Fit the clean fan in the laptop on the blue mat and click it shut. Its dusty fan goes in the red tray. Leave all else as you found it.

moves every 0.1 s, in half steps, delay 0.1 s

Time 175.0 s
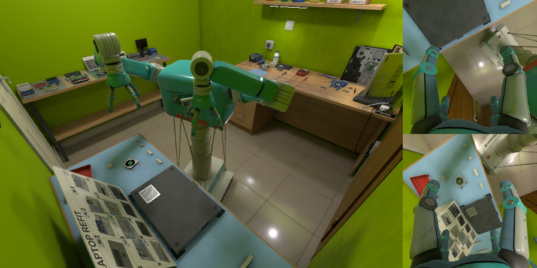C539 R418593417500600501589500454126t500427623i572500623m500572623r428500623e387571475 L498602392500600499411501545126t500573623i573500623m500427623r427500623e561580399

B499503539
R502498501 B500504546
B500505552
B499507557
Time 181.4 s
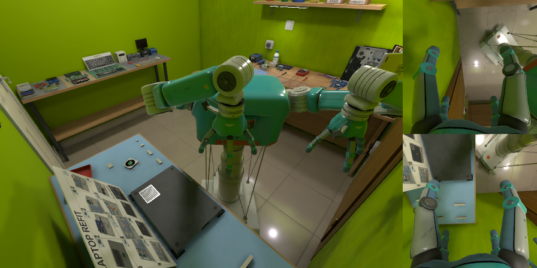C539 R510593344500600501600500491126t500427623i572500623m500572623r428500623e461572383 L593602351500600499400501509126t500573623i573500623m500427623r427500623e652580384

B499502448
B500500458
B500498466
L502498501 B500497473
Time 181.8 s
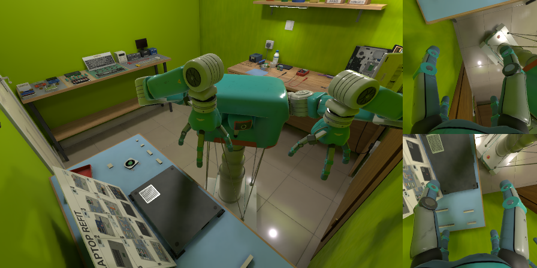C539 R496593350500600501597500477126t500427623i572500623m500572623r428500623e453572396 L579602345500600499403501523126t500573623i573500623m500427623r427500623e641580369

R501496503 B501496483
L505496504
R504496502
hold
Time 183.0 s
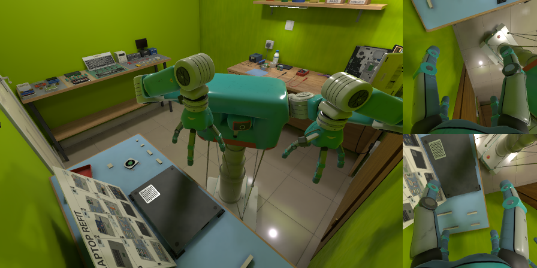C539 R492593351500600501596500473126t500427623i572500623m500572623r428500623e450572400 L575602343500600499404501527126t500573623i573500623m500427623r427500623e637580363

Li504500498r496500498
Li512500494r488500494
Li515500492r485500492
Li514500492r486500492
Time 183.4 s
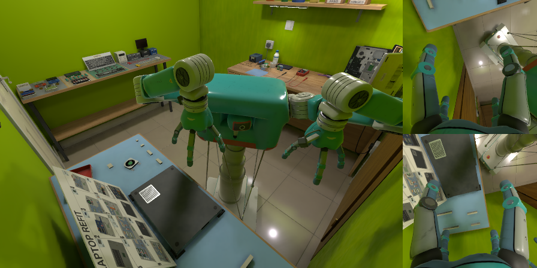C539 R491593350500600501596500473126t500427623i572500623m500572623r428500623e450572400 L575602343500600499404501527126t500573623i580500620m500427623r420500620e637580363

Li511500492r489500492
Li509500493r491500493
Li507500494r493500494
hold
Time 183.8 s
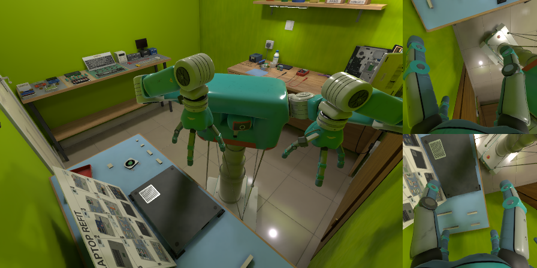C539 R492593351500600501596500473126t500427623i572500623m500572623r428500623e450572400 L575602343500600499404501527126t500573623i593500611m500427623r407500611e637580363

R497500503 L494502504499498502500t500495500m500505500
R483516508503506497500e476500509 L471518516499490508500t500488500m500512500e505494504
R468532512506510496500e459498519 L448534527497480516500t500488500m500512500e504494502
R460538515509512495500e453496523 L437540533495476520500t500490500m500511500e499504497
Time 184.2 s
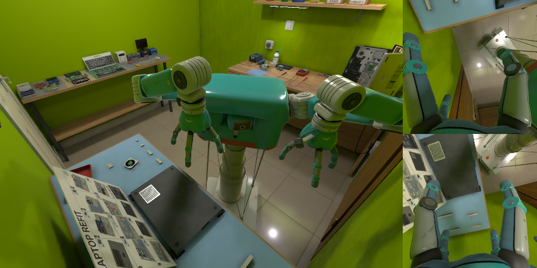C539 R489596352501600502595500470126t500427623i572500623m500572623r428500623e448572401 L571605345496600498402497522115t500564624i596500608m500436624r404500608e637579363

R463538514510512493500e456494524 L437544533495476520500t500493500m500511500
R464536512509512495500e460496526 L438544531496478518500t500495500m500511500
R461536513509512495500e462504520 L438544531496478518500t500495500m500511500
R461536513509510495500e462514516 L438542531495478520500t500494500m500511500
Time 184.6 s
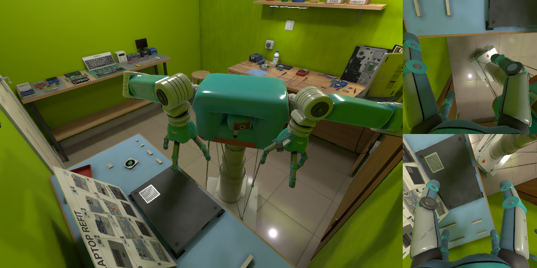C539 R481605355506599509592498462126t500427623i572500623m500572623r428500623e438571406 L556615352482598493402483505093t500555624i596500608m500449623r404500608e635581362

R463538514509510495500 L438542531495476520500t500493500m500511500
R463538514509512495500 L437542533495476520500t500492500m500512500
R461538513507512494500 L437542533495478520500t500492500m500512500
R463538514507512494500 L438542531494478517500t500493500m500512500
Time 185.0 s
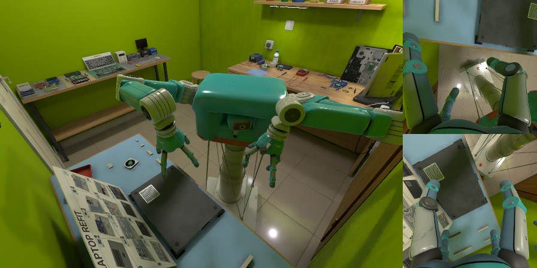C539 R472614357511598515589497454126t500427623i572500623m500572623r428500623e430575409 L542625358470594485406468489071t500546624i596500608m500461624r404500608e630584359

R463536514509512495500 L440544532494476517500t500491500m500513500
R461536513509512495500 L438544531495476520500t500488500m500511500
R461538513509512495500 L438544531495476520500t500487499m500506499
R463538514508512497500 L438544531496476518500t500487499m500504499
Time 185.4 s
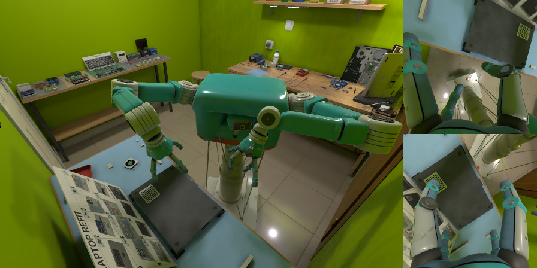C539 R464623360516597519584497445126t500427623i572500623m500572623r428500623e422580413 L527635364460588475415454475046t500534624i596500608m500475624r404500608e618588355

R463538514508510497500 L438544531496476518500t500495498i499500501m500509497r501500501
R461538513509510495500 L438544531495478520500t500485493i496500503m500526487r504500503
R461538513509512495500e477520518 L437544533494478519500t500496501i500500501m500500501r500500501
R464538512507512494500e478516519 L438544531494476519500t500500502i501500499r499500499
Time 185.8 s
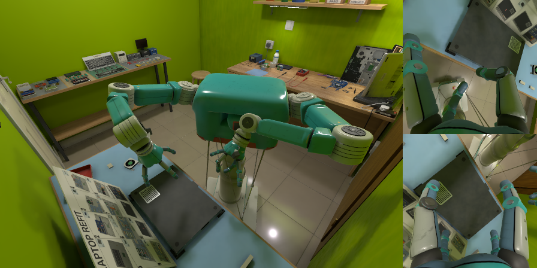C539 R455632363521595524579498438126t500427623i572500623m500572623r428500623e416586416 L513646370453581465428442463016t500520620i594500610m500490618r406500610e602596352

R463536514507512494500 L438542531495476520500t500504503m500491505
R463536514509512495500 L439542530496478518500t500501501m500493502e415546519
R464534512508510497500 L443546529495480515500e422546522
R471528511506508496500 L452546524497486512500e437546524
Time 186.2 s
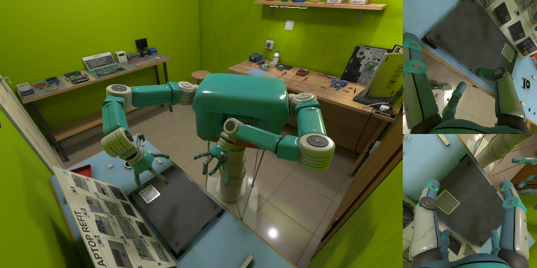C539 R447641366527592528573499431126t500427623i572500623m500572623r428500623e412590420 L499656377449573454444431454029t500523623i596500608m500480623r404500608e582606354

R479520508503506497500 L463544519497494507500m500499500e456538520
R487512505503504499500 L475540513498498504500
L483532508
R499500502 L489520506
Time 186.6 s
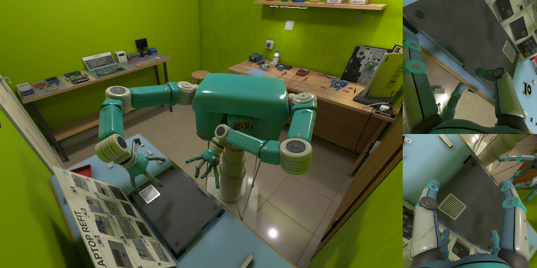C539 R443645367530591529570500428126t500427623i572500623m500572623r428500623e410593422 L491665380448569450450428452031t500522623i596500608m500478623r404500608e571614359

R501498503500500500500 L494510504
L497504503
hold
hold
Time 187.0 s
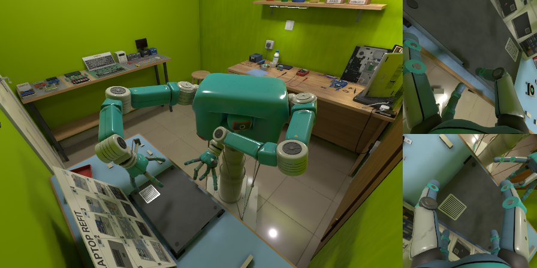C539 R443645367530591529570500428126t500427623i572500623m500572623r428500623e410593422 L490668380448569450450428452030t500522623i596500608m500478623r404500608e570617360

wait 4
R501494503 L501496503
L503494503
hold
hold
R501502503 L498498499
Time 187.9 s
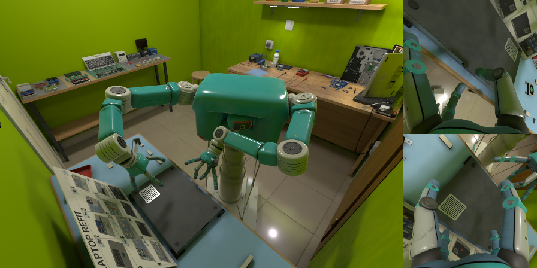C539 R443645368530591529570500428126t500427623i572500623m500572623r428500623e410593422 L490668381448569450450428452030t500522623i596500608m500478623r404500608e570617360

R501522503 L492504488
R499544502 L488510477
R498556499 L485508476
R498556499500502500500 L482500481
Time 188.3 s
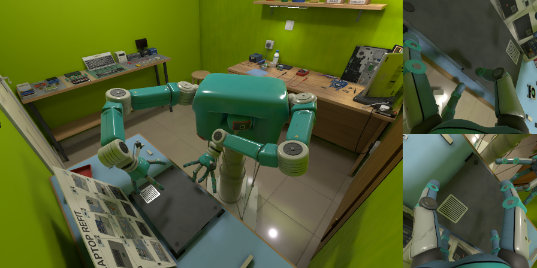C539 R443650368530591529570500428126t500427623i572500623m500572623r428500623e409595422 L488669378448569450450428452030t500522623i596500608m500478623r404500608e570617360

R499548502 L485492489500498500500
R499538502 L492488494
R500524500e502508496 L495486496
R500516500e501504498 L495484496
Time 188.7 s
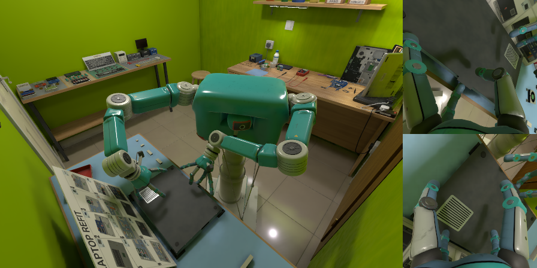C539 R443662368530591529569500428126t500427623i572500623m500572623r428500623e409601421 L485668374449570450450428451032t500522623i596500608m500477623r404500608e570617360

Re499502497 L495484496
L494486495m500506498
L493488492m500508498
L493490492m500511497
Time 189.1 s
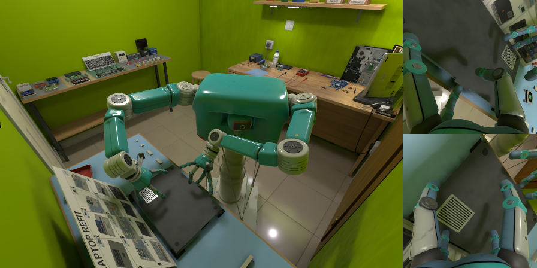C539 R443664367530591529569500428126t500427623i572500623m500572623r428500623e409601421 L485666374449570450450429451038t500522623i596500608m500471625r404500608e570616360

R501502503 L493492492m500514497
L493492492497500501500m500516496
L491492490m500518495
L490494489m500520494
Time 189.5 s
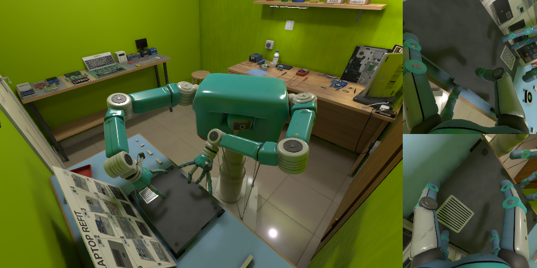C539 R443664367530591528569500428126t500427623i572500623m500572623r426500623e409601421 L484665373449570450449429451041t500522623i596500608m500468625r404500608e569615360

L490492487m500522493
L489492486m500525492
Rr502500501 L487492485m500527491
L485492485m500529490
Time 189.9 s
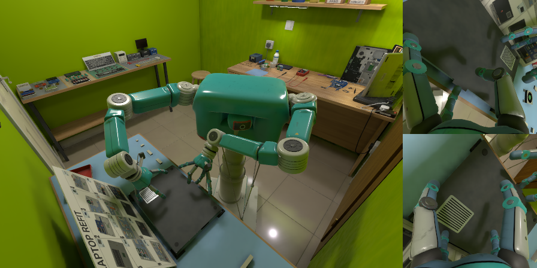C539 R443664367530591528569500428126t500427623i572500623m500572623r426500623e409601421 L484665373450571451449430451042t500522623i596500608m500466625r404500608e569615360

L484490482m500531489
Rr503500501 L485490480m500534488
L483490479m500536486e497492501
Rr504500502 L481490478m500538485
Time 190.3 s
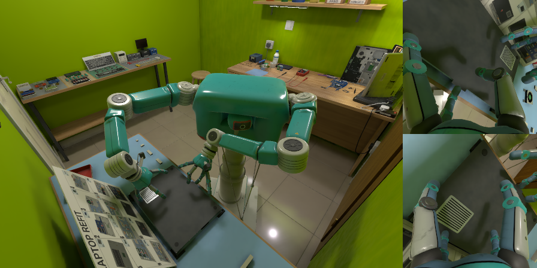C539 R443664368530591528569500428126t500427623i572500623m500572623r426500623e409601421 L483665373450572451448430451044t500522623i596500608m500465625r404500608e569614360

Lm500539484
Lm500541483
Lm500542482
Rr504500501 Lm500542481
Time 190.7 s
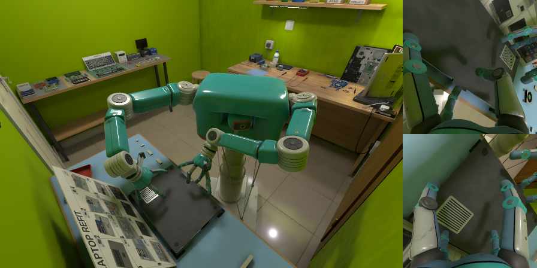C539 R443664368530591529569500428126t500427623i572500623m500572623r426500623e409601421 L483664373450572452447431451042t500522623i596500608m500467625r404500608e569613360

Lm500542481
Rr505500501 Lm500541481
Lm500540481
hold
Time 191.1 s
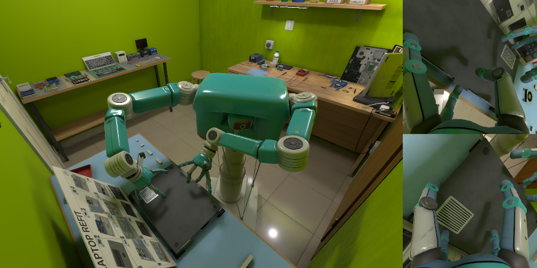C539 R443664368530591528569500428126t500427623i572500623m500572623r428500623e409601421 L483664374450572452447431451037t500522623i596500608m500472623r404500608e569613360

R496502498 Lm500536483
Rr501500501 Li499500501m500515491r501500501
Lt500496500m500504500
Rr500500501 L497496497495500506500t500495500m500492505
